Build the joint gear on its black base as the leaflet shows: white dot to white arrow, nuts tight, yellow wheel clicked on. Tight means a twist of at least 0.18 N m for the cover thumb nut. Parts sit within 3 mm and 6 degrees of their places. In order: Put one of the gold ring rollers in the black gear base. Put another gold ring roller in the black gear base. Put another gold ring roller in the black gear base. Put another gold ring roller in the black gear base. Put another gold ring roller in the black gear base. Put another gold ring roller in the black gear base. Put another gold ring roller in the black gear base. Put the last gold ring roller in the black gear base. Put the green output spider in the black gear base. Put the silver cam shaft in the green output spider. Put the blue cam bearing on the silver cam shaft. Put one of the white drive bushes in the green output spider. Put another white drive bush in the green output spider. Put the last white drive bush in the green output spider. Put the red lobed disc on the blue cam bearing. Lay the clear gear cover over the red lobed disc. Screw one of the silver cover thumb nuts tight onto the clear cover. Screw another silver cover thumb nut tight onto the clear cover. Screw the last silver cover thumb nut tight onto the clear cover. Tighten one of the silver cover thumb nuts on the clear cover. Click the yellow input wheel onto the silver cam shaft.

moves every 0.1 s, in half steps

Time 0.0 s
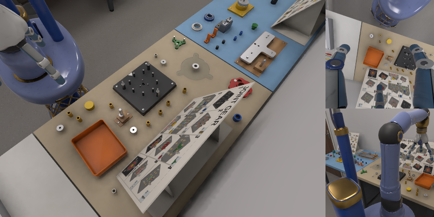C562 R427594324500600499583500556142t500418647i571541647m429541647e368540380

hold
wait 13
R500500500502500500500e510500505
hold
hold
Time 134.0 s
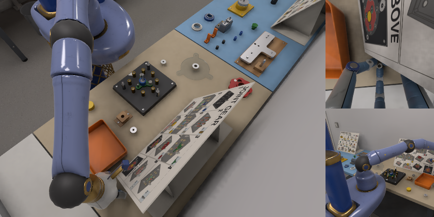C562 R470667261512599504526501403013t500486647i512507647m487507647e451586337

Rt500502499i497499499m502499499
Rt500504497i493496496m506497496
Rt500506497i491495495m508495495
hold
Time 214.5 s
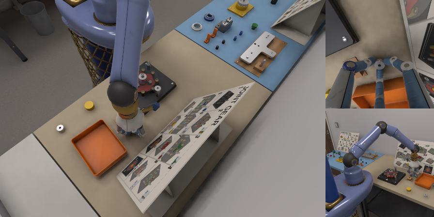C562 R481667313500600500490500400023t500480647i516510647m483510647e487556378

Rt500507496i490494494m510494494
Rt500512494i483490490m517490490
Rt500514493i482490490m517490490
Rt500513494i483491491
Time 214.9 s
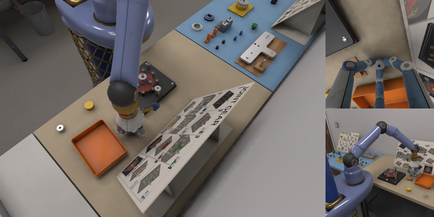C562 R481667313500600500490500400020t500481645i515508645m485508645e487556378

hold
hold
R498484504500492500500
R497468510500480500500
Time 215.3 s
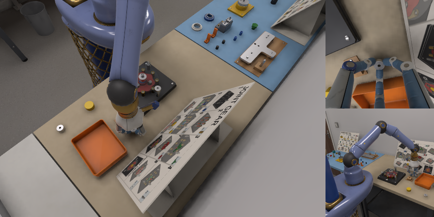C562 R481666314500600500492500400020t500481645i515508645m485508645e487555379

R493462521500464500500
R492466531500448500500
R490470535500440500500
R489472537500436500500e480460526
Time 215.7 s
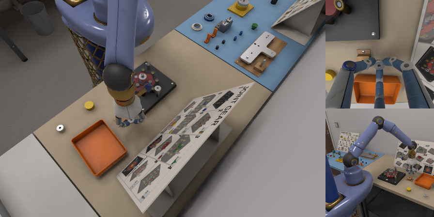C562 R479658320500600499532499405020t500481645i515508645m485508645e482546383

R491476537500436500500
R490478535500436500500
R490480533500436502500
R490480531500436502500
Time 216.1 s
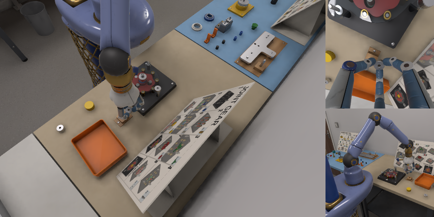C562 R477653328500600498572499431020t500481645i515508645m485508645e477538389

R492482531500436500500
R490482533500436500500
R490482533500436502500
R492482531500436502500
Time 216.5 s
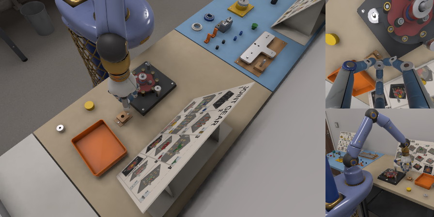C562 R475650334500600497594499466020t500481645i514508645m485508645e471532394

R492484531502436502500
R490484531500436502500
R490484533500436502500
R490484535500436502500
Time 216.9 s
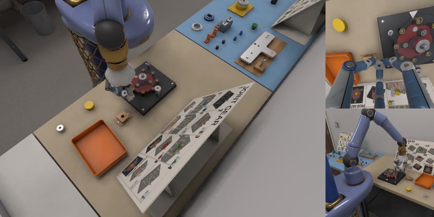C562 R473646341499600497598501519020t500481645i514509645m485508645e465527399

R490484535500436502500i484490491m517491491
R490484535500436502500
R489486537500436502500
R489486541502438502500
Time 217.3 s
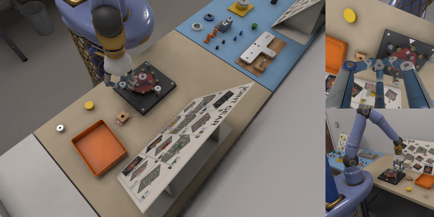C562 R471644348499600496582503558020t500481645i515508645m485509645e460522405

R487486543502440502500
R487490541500446502500
R490498535500456502500
R494506525500468502500
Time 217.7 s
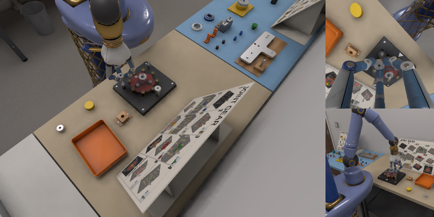C562 R468642357499600496550504586020t500481645i515508646m485509645e456519412

R497510512502484500500
R498508504502496500500
R500504500
R500502500
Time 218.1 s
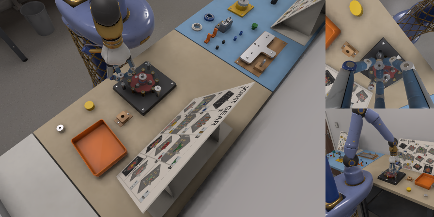C562 R468643358499600496547504588020t500481645i515508646m485509645e456519412

hold
hold
R500512500
R500524500502500500500
R498526500
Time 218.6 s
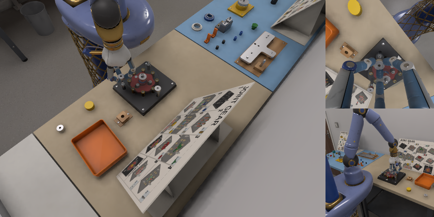C562 R468646358499600497547503588020t500481645i515508646m485509645e456520409

R498522500502500500500m515490492e513508481
R500518502
R500516500
R498514498
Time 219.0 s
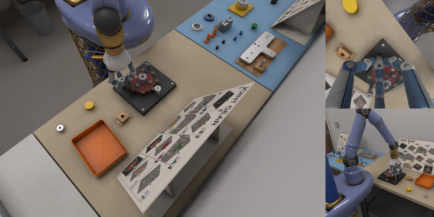C562 R468650358499600498547502588020t500481646i515508645m485508646e458522406

R500512500
Rt500513494i484491491m517491490
R500502500
hold
hold
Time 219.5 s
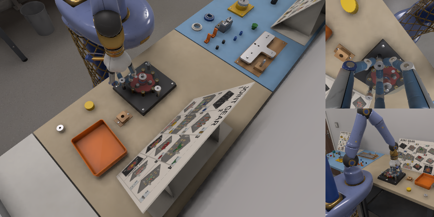C562 R467652358499600498547502588019t500481645i515508645m485508646e459522405

R500502498500516500500
R500502498500536500500
R500502500498566500500
R498502500498592500500
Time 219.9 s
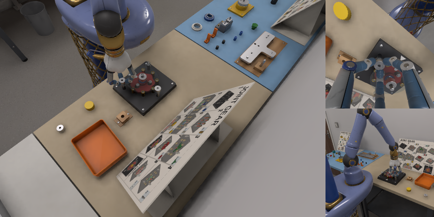C562 R468652358499600498568502574019t500481645i515508645m485509645e460522405

R498502500500606498500
R498502500500610498500
R498502500498610498500
R498502500498610500500m516489491
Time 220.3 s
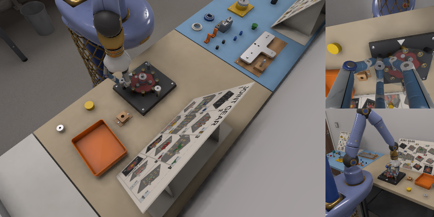C562 R468652358499600498600501504019t500482645i515508645m485509646e464523406

R498502500500610500500
R498502500500610498500
R498502500498610498500
R498502500498610498500e534508506
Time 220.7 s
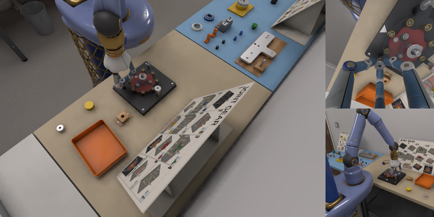C562 R468652358499600498573499431020t500482645i515509646m485509646e469524407

R498502500500610498500
R498502500500610498500
R498502502498610498500
R498502502498608500500
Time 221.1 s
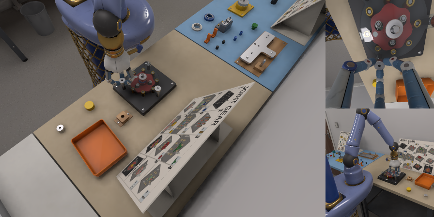C562 R468652358499600498502498400019t500482645i515509646m485509646e476525408

R498502502500608500500
R500502500500610498500
R500502500498610498500i482491490m515488491
R500502502498610498500e545520509
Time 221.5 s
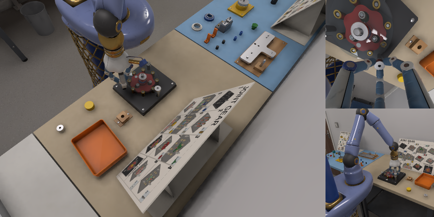C562 R467652358499600498437498422019t500482645i515508646m485509646e484528410

R500502500498610498500
R500502500498610498500
R500500500498610498500
R500502500498610498500
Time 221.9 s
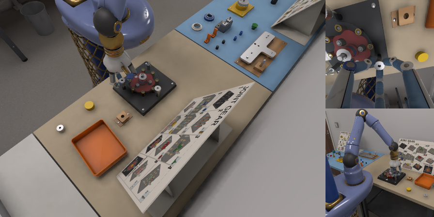C562 R467652358499600497400499501020t500481645i515509646m485508646e493532411

R500502500500608498500
R500500500500608498500e551538506
R500500500498608500500
R500500498498602500500
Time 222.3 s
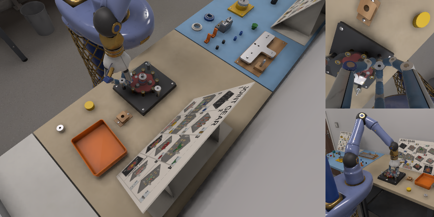C562 R467652358499600498431501572020t500481645i514509646m484508646e503539413

R500502498498566498500
Ri484491491m517490490
hold
hold
R500500498500500500500t500506497i492495496m509495496
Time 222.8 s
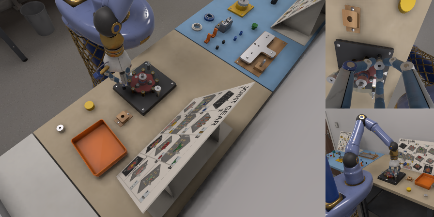C562 R467652358499600497454502589020t500481645i514509646m484508646e505542413

Rt500499500i499500500m500499500
R500500498500496502500i501500500m499500500
R500500498500482502500t500498500i501501500m499500500
R500500500502448500500t500498500i502501500m499500500
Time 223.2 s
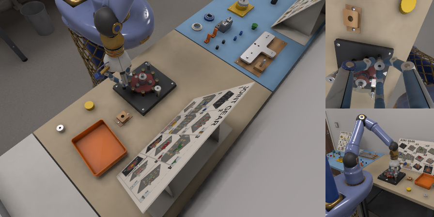C562 R467652358498600498450501587024t500480646i516510646m482509646e505542414

R500500500502412500500t500497500m498501500
R500500500502394502500t500498500i503501499m498502499
R500500500500392502500
R500498500500392502500t500499500i503502500m498502500e460472495
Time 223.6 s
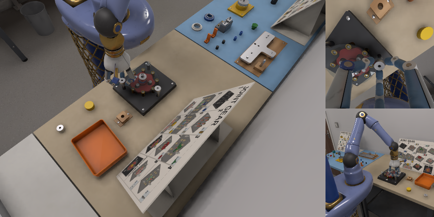C562 R467652358499600498406500534029t500477646i518511645m480511646e497535412

R500498500502392502500t500498501i503502501
R500500502502392502500i503501501m498501501
R500500500502394500500
R500498500502394500500t500499500m499501500
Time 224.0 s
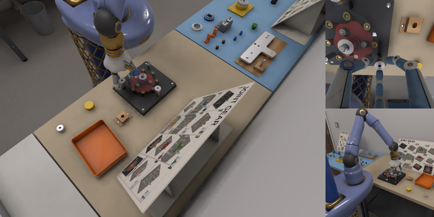C562 R467652358499600498410498456034t500475646i521512646m478512646e488530410

R500498500502392502500
R500500500500392502500
R500500500502392502500
R500500500502394502500e472490494
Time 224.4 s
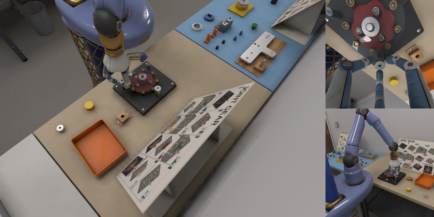C562 R467652358499600498469497405035t500475646i522512646m478513646e479526409

R500498500502394502500
R500500500502392500500
R500500500502392500500
R500500500502394502500
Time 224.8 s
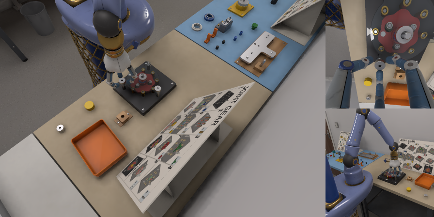C562 R467652358499600498546499411035t500474646i522512646m478513646e472524407

R500498500502394502500
R500500500502392502500
R500500500502392500500
R500500502502392500500e482496497
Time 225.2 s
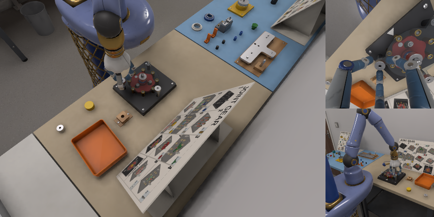C562 R467652358499600498592501461035t500474646i522512646m478513646e466523406

R500498500500394502500
R500500500500392502500
R500500500502400502500
R500500500502438500500
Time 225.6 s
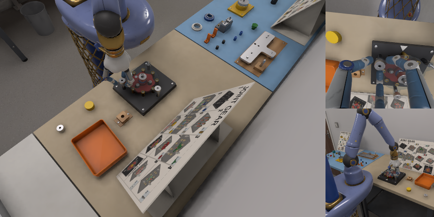C562 R467652358499600498592502538035t500474646i522512646m478513646e463523405

R500500500500478500500
hold
hold
R500500500500504500500t500502500i498499500m502499500
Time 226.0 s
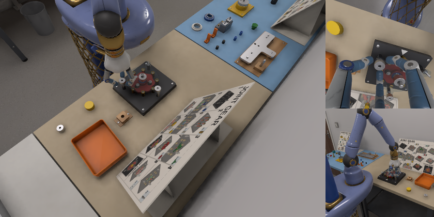C562 R467652358499600498584502555035t500474646i522512646m478513646e462523405

R500500500500506500500t500504500i496498500m504498500
R500500500500506500500t500504500
R500500500500508500500t500504500i496498500m504498500
R498500500500512500500t500504500i496498500m504498500
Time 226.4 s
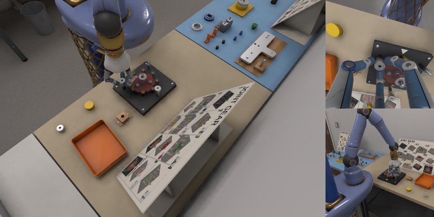C562 R467652358499600498586502551026t500479646i518510646m482511646e462523405

R498500500500522500500t500504500m504498500
R500500500500554498500t500502499i497498498m504498498
R500500500498588498500t500505497i492495495m508494495
R500500500498602500500t500508496i488494494m511492494
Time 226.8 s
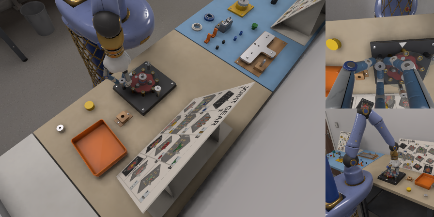C562 R467652358499600498599501515022t500482646i516509646m484511646e464523405

R500498500500606500500t500509496i487494494m511491494
R498498500498606498500t500509496i486494493m513490493
R498498500498606498500t500510495i485493492m513490492
R498498500498606498500
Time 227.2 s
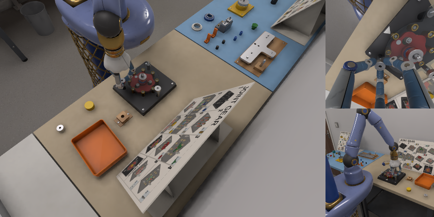C562 R467652358499600498581500441020t500483645i516509646m484510646e469524407

R498498500500606498500e533506508
R498498500500606498500
R498498498498606500500
R498498498498606500500
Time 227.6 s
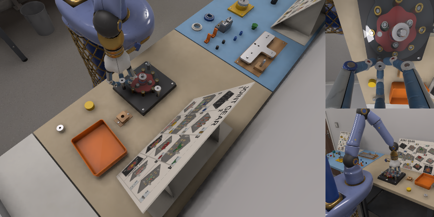C562 R467652358499600498515498401020t500483645i516508646m485510645e476525408

R498498500498606498500
R496498500498606498500
R496498500498606498500
R498498500498606500500i484495492m511491493
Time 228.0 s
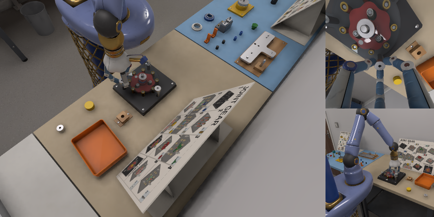C562 R467652358499600498441498419020t500482645i516508646m485510645e482527409

R498498500498606500500e545520509
R496498500498606498500
R496498500498606498500
R496498500500606498500
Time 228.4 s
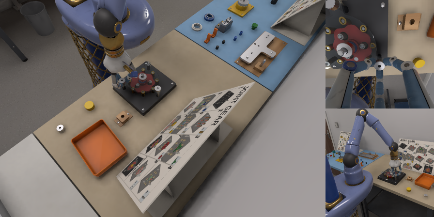C562 R467652358499600497401499484020t500481645i515508645m484509645e491531411

R498498500500604498500e549530509
R498498500498604500500
R498498500498606500500
R498498500498606498500i487494493m513492493
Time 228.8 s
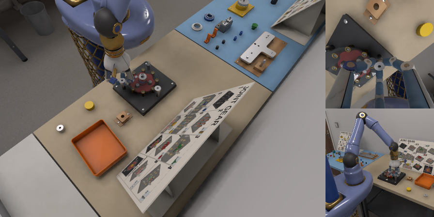C562 R467652358499600498413500550020t500482645i515509645m483508645e501538412

R498498500498600498500
R498498500500562500500
R498498500500524500500
Rt500509496i490495495m512494494
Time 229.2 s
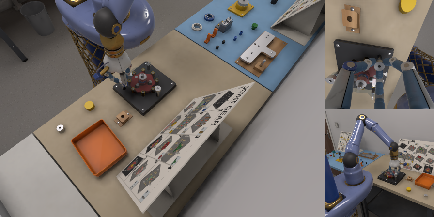C562 R467652358499600498454501589020t500482645i514509645m483508646e505542413

Rt500508497i492496496m510495495
Rt500506497i493496496m509496496
R498498500500500500500t500502499i498499499m503498499
Rt500499500i501500500m500499500
R500498500500496500500t500499500i501501500m499500500
R500498500500484500500t500499500i501501500m499501500
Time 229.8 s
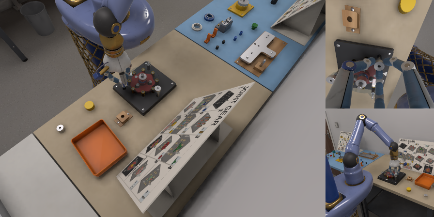C562 R467652358499600497453502588024t500480646i516510646m481509646e505542413

R500498500502448502500t500498500i502501500m499501500
R500500500502412502500t500497500i502501500m498502500e474476496
R500500500502396502500i502501500
R500500502502392502500t500498500i503502500
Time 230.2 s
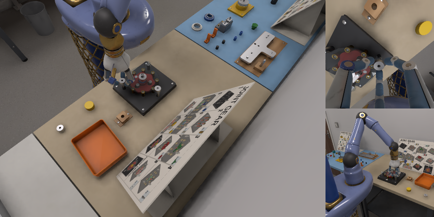C562 R467652358499600498410500543029t500477646i518511646m479511646e500537412

R500498500500392500500t500498500i504502501m499501500
R500498500500392500500m499501500
R500500500502392502500t500499501m499501500
R500500500502392502500
